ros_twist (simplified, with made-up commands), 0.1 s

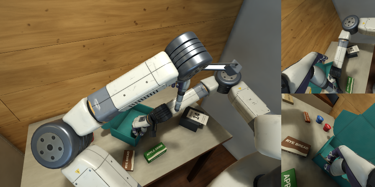R 494 114 62, 0 0 -100, 69 73 0, 0, tips 17 41 123, 23 54 125, 5 52 125, -13 49 122, -27 51 110. L 370 29 418, 0 0 -100, -82 58 0, 96, tips 15 12 123, 21 -106 124, 4 -106 125, -13 -107 122, -28 -104 102. Base. Camera 100 296 743, 68 -32 -66, -43 -90 0

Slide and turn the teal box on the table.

right_twist: {linear: {x: 0.005, y: 0.020, z: 0.004}, angular: {x: 0.00, y: -0.02, z: -0.73}}
right_gripper: {position: 0.000}
right_thumb: {thumb_x: 0.000, thumb_y: 0.000, thumb_z: 0.000}
right_index: {index_x: 0.000, index_y: 0.000, index_z: 0.000}
right_middle: {middle_x: 0.000, middle_y: 0.000, middle_z: 0.000}
right_ring: {ring_x: 0.000, ring_y: 0.000, ring_z: 0.000}
right_little: {little_x: 0.000, little_y: 0.000, little_z: 0.000}
left_twist: {linear: {x: 0.000, y: 0.000, z: 0.000}, angular: {x: 0.00, y: 0.00, z: 0.00}}
left_gripper: {position: 0.096}
left_thumb: {thumb_x: 0.000, thumb_y: 0.000, thumb_z: 0.000}
left_index: {index_x: 0.000, index_y: 0.000, index_z: 0.000}
left_middle: {middle_x: 0.000, middle_y: 0.000, middle_z: 0.000}
left_ring: {ring_x: 0.000, ring_y: 0.000, ring_z: 0.000}
left_little: {little_x: 0.000, little_y: 0.000, little_z: 0.000}
cmd_vel: {linear: {x: 0.000, y: 0.000}, angular: {z: 0.00}}
